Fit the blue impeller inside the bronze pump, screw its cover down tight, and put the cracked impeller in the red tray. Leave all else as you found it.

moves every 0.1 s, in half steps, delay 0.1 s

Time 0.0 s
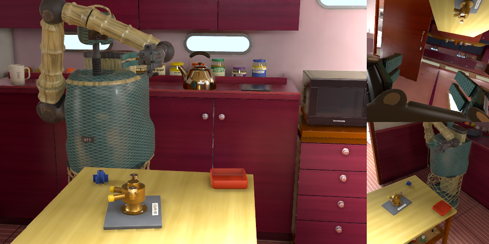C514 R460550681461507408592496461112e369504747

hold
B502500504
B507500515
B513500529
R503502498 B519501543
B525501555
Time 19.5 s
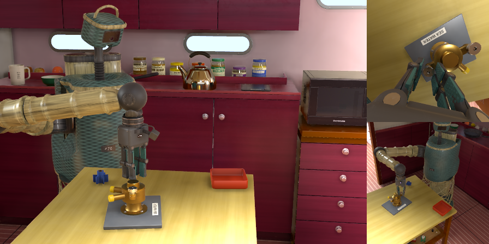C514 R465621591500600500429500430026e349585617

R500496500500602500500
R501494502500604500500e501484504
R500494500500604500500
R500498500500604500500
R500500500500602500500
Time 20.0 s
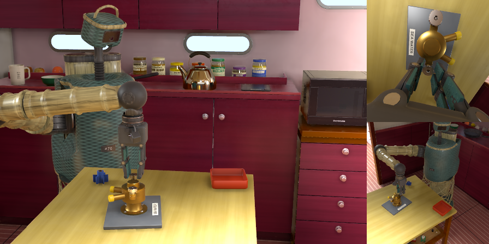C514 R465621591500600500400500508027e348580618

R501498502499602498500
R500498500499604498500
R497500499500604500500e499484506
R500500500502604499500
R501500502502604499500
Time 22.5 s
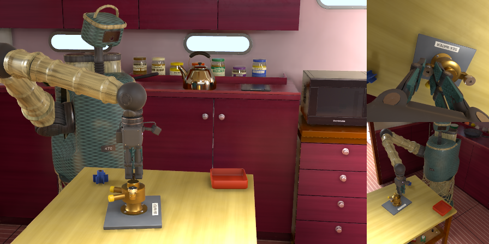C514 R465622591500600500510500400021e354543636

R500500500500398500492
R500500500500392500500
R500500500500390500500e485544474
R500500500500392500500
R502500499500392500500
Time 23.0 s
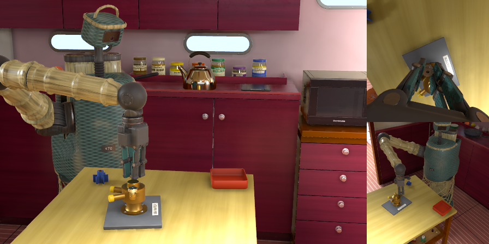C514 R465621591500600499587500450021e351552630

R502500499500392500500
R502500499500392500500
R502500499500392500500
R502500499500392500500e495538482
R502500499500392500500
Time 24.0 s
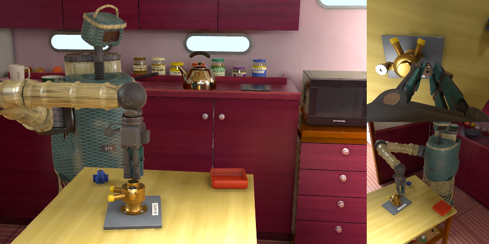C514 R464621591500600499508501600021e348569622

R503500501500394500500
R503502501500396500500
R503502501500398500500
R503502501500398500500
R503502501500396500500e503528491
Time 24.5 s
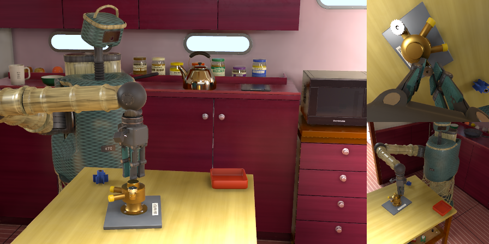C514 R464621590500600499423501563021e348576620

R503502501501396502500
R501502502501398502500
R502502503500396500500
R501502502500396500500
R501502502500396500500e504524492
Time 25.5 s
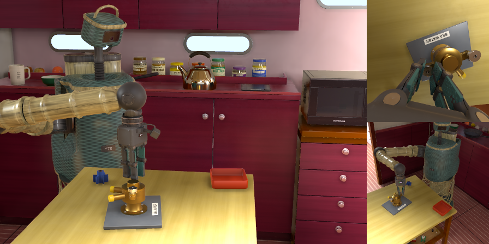C514 R465621590501600500448500414021e348586616

hold
hold
R501502502500532500510
R501500502500564500505
R501500502500586500500e501492502
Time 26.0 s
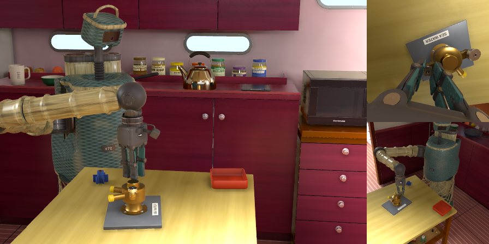C514 R465621591501600500440500420025e348586617

R500498500500598500500
R500498500500604500500
R501494502500604500500
R501494502500604500500
R500498500500604500500
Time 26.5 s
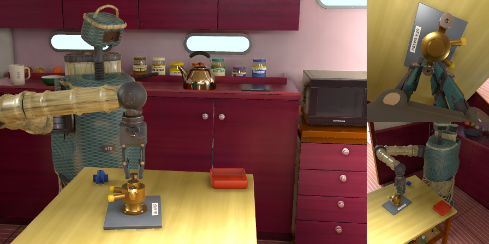C514 R465620591500600499400500499026e348581618

R500500500502602499500e499484506
R501498502500602500500
R500500500500604500500
R500500500500604500500
R500500500499604498500e497482507
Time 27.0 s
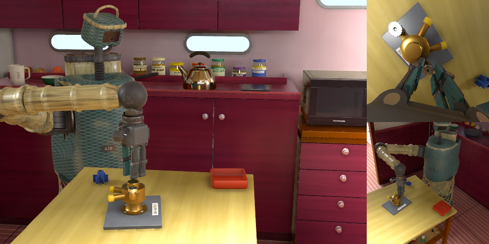C514 R465621591500600500442500581026e348575620

R501498502499602498500
R500498500500602500500
R500498500500604500500
R500500500500606500500
R500500500500608500500
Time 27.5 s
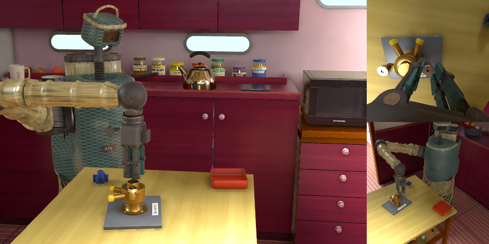C514 R465621591500600500524500597026e348569622

R500498500499608498500e501478509
R500500500500608500500
R500502500502608499500
R501498502500608500500
R501496502500608500500
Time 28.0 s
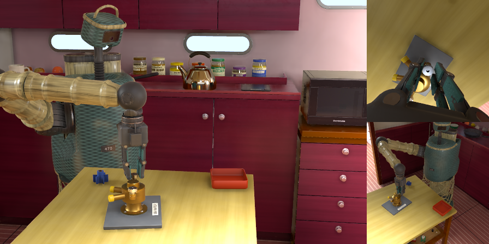C514 R465621590500600500598500522026e349561625

R501498502499608498500
R500502500500608500500
R498500501500608500500
R500500500500608500500e509468518
R500504500500608500500
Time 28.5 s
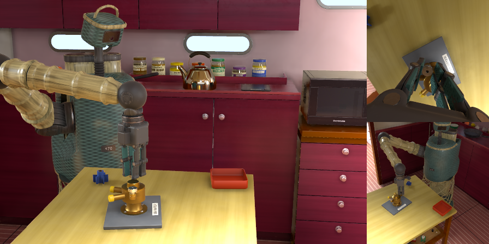C514 R465621591500600500571500429026e351551631

R500504500500604500500
R501500502500594500500
R501498502500572500488
R500500500500514500500
R500500500500456500500
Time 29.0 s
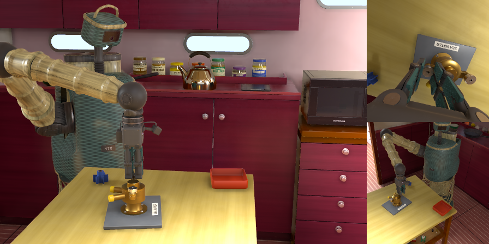C514 R465621591500600500499500400022e355543636

R500500500500416500500
R500500500500398500500e482544473
R500500500500392500492
R500500500500392500500
R500500500500392500500
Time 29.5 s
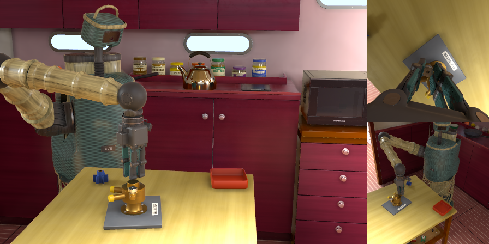C514 R465621591500600500566500425021e352550631

R502500499500390500500
R502500499500392500500
R502500499500392500500
R502500499500392500500e492538481
R502500499500392500500
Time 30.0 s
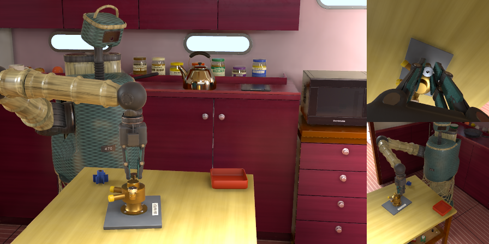C514 R464621591500600500597500526021e349559627

R502500499500392500500
R503500501500392500500
R503500501500392500500
R503500501500394500500
R503500501500396500500e498534487
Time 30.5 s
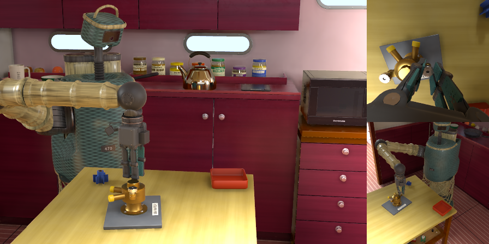C514 R464621591500600500530500595021e348568623

R503500501500396500500
R503500501500396500500
R503500501500396500500
R503500501500396500500
R503500501500396500500
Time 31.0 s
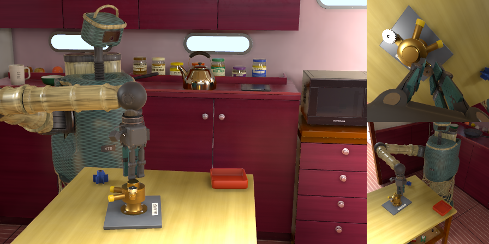C514 R464621590500600500439500579021e348575620

R504500502500396500500e502528492
R502500503500396500500
R502500503500398500500
R501500502501398502500
R501500502501396502500
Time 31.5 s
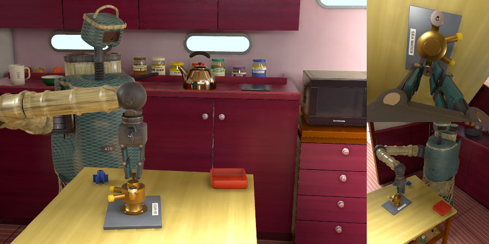C514 R465621590500600499400500495021e348581618

R501500502500396500500
R501500502500398500500e504524492
R501500502500408500500
R501500502500424500500
R501496502500456500500
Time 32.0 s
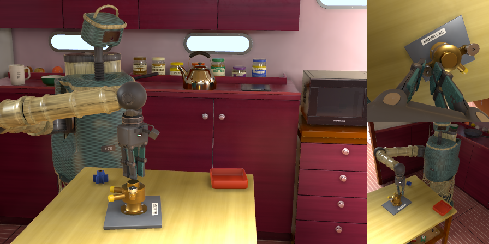C514 R465621590500600500442500419021e349586616

R501490502
R501490502500498500500
hold
hold
R501498502
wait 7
R501494502500530500510
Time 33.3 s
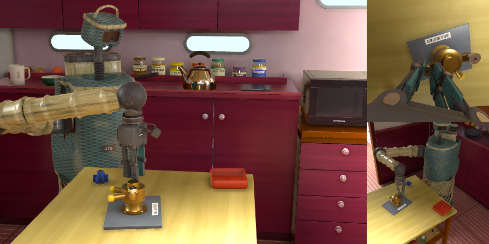C514 R465621591500600500453500412021e349586616

R501490502500564500505
R500490500500586500500
R499496498500598500500
R500500500500602500500e498488504
R501498502500604500500
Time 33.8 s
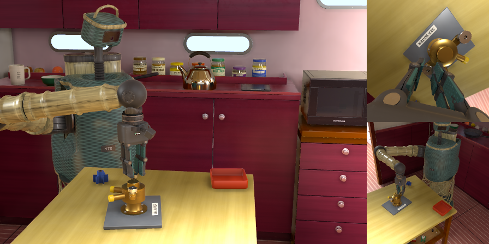C514 R465620590500600500412500452026e349582618

R500500500500604500500
R500498500500602500500
R501498502502602499500
R500500500499604498500
R500502500500604500500
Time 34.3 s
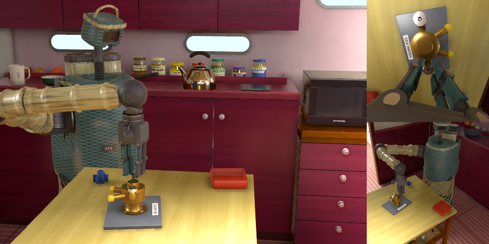C514 R465619591500600500411500545026e348577619

R500500500500602500500e500480507
R500500500500602500500
R500500500499604498500
R501498502499604498500
R501500502500604500500e503480508
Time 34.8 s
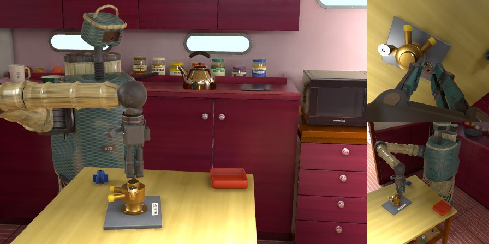C514 R465620590500600500486500599026e348570622

R500500500500604500500
R499502498500608500500
R498498501499608498500
R501498502499608498500
R501500502502606499500
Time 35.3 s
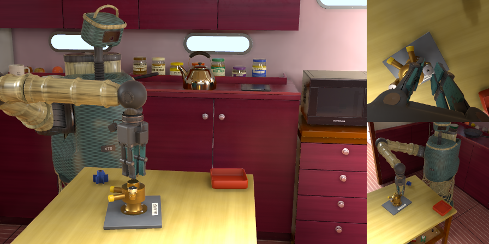C514 R465620591500600499575501566026e349563625

R500502500502608499500e506474513
R500500500500608500500
R501500502500608500500
R501500502500608500500
R500502500500608500500e509468518
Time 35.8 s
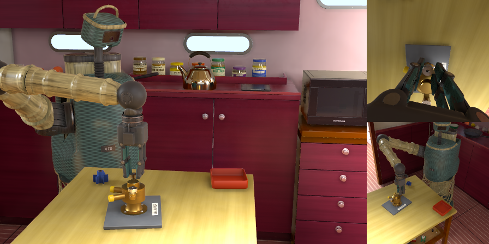C514 R465620591500600500596500473026e350555629

R500502500500608500500
R500504500500606500500
R500502500500606500500
R500498500500594500500
R500498500500570500488
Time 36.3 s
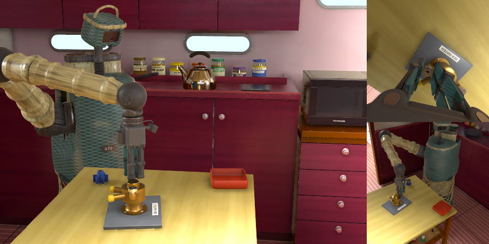C514 R465621590500600500538500408026e354545635

R500500500500514500500e500500500
R500500500500456500500
R500500500500416500500
R500500500500398500500
R500500500500392500492
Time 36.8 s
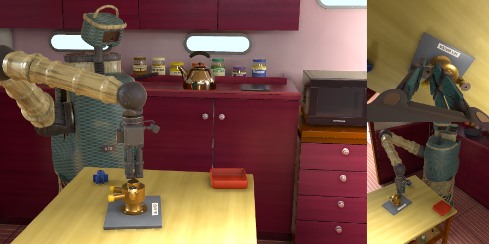C514 R465621591500600500523500403021e353545634

R502500499500390500500
R502500499500390500500
R502500499500392500500e489542476
R502500499500392500500
R502502499500392500500
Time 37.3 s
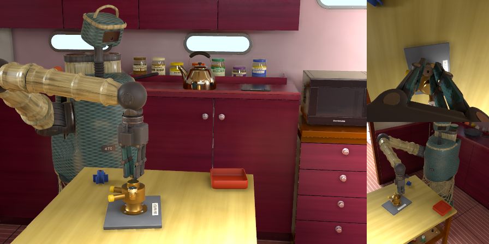C514 R465621591500600500594500466021e350556628

R502502499500390500500
R502500499500392500500
R502502499500392500500
R503502501500392500500
R503500501500392500500e494538484
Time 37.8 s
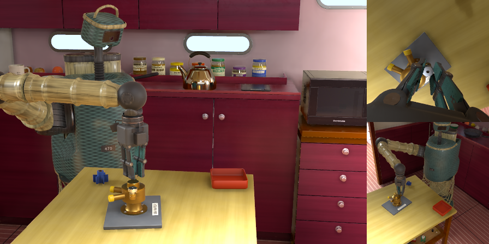C514 R464621591500600500572500569021e349564624

R503502501500392500500
R502502499500392500500
R501502502500392500500
R501502502500396500500
R503502501500398500500
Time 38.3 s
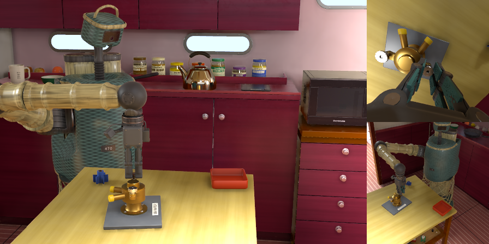C514 R465621591500600499480500598021e348572621

R503500501500396500500
R501500502500396500500e501528490
R501500502500396500500
R501500502500396500500
R503500501500396500500
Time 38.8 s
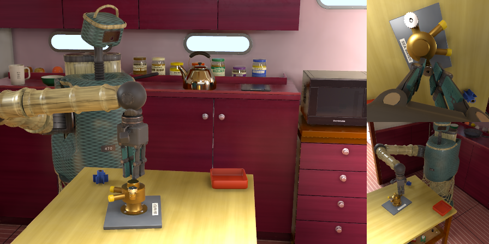C514 R465621591500600500408501540021e348578619

R503500501500396500500
R501500502501398502500e506520494
R501500502498398501500
R501500502500398500500
R501500502500410500500
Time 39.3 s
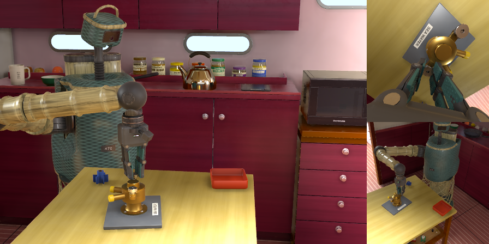C514 R465621591500600500410500456021e348583617

R500500500500428500500e499518496
R500494500500458500500
R500490500
R501490502
hold
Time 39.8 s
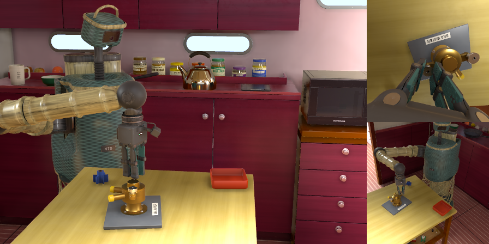C514 R465620590500600500453500412021e349586616

hold
R500498500
R500490500500502500500
R501482502500506500500
R510480508500524500500
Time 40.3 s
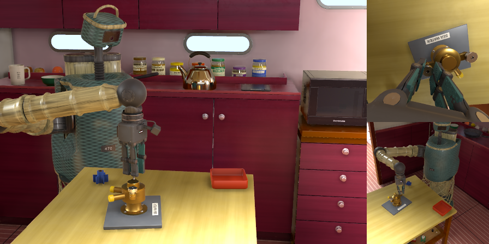C514 R465618590500600500452500412021e349585617

R521484513498546501500
R529490519498570501500
R533496521500588500500
R537502523502596499500e529484504
R539510522501598497500e528488503
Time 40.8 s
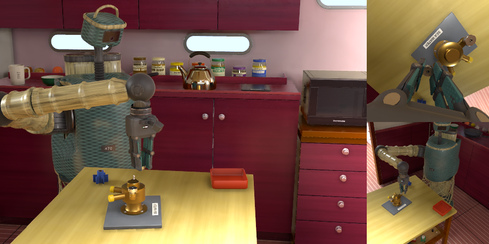C514 R471615595500600500411499454021e354579618

R532520519499600498500e524486503
R523526516500600500500e517488503
R514536510500600500500e508494502
R508544504499600498500e500500500
R504550502499600498500e497502499
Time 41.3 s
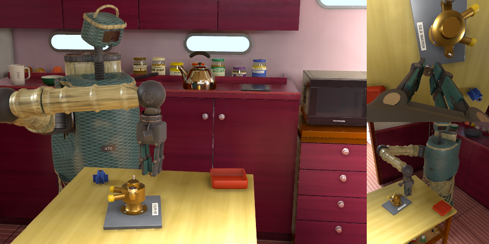C514 R478623599500600499410500543021e359577619

R501552502502600499500
R500552500502598499500
R500550500500592500500
R500542500499576498500
R500530500499554498500
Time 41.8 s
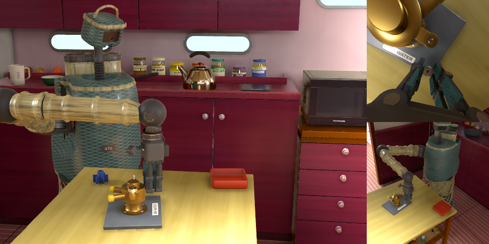C514 R478635599500600500469500595021e359577619

R500520500500530500500
R500516500
R501510502500502500500
hold
hold
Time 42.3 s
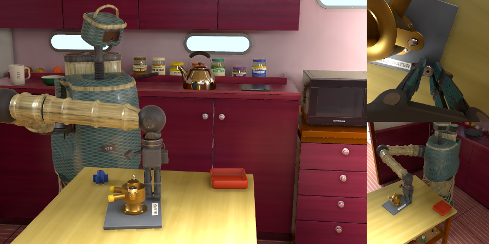C514 R478640599500600500496501600021e359577619

R500500500
hold
hold
hold
R500500500500500500517
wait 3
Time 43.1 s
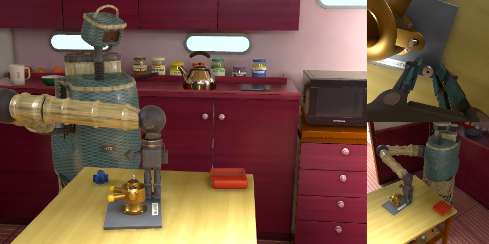C514 R478640599500600500496500600038e359577619

hold
R501494502500502500500
R501486502500506500500
R501470502500530500500
R500456500500560500500
R500444500500584500500
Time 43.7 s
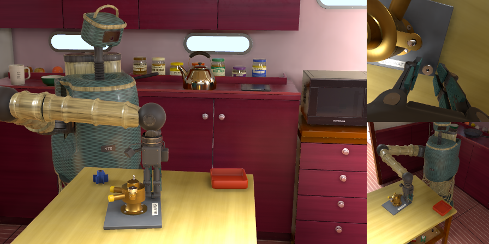C514 R478639599500600500500500600038e359575619

R500438500500600500500
R499436498500608500500
R498438494500610500500
R494448484500608500500e506454523
R491460475500608500500e503462519
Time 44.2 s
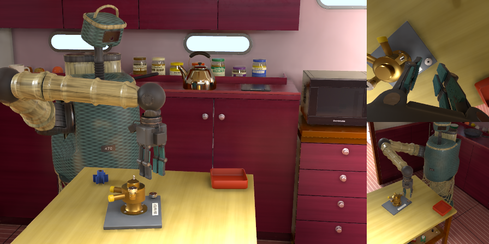C514 R478622598500600500582500557038e360560626

R488472464500610500500
R487480456500610500500
R483488446500608500500
R481496438500608500500
R478500435499610498500
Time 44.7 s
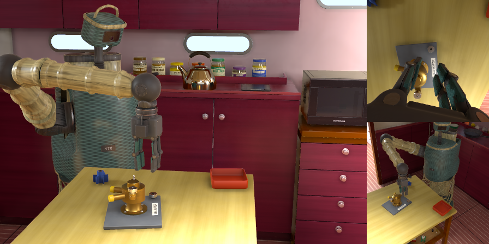C514 R475615589500600500595500470038e362551631

R480500437500608500500
R481498438500608500500
R481498438498608501500
R482500447498594501500
R487502458498576501500e516498502
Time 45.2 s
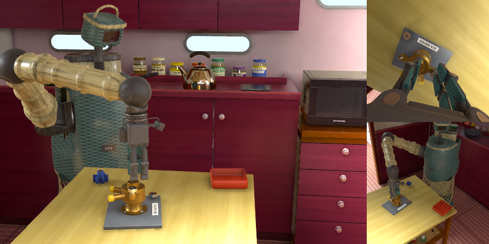C514 R469614570500600500515500401038e366547633

R492508474498548501500
R496512486500522500500
R499510496
hold
R500500500497500499500
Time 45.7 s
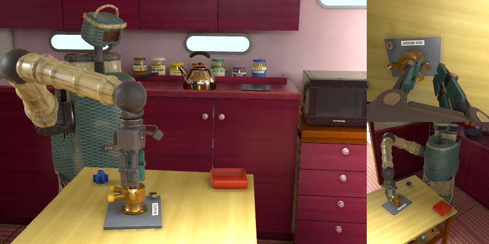C514 R467616564500600500476500403038e369547633

hold
R499500503500500500500
R501500502
hold
hold
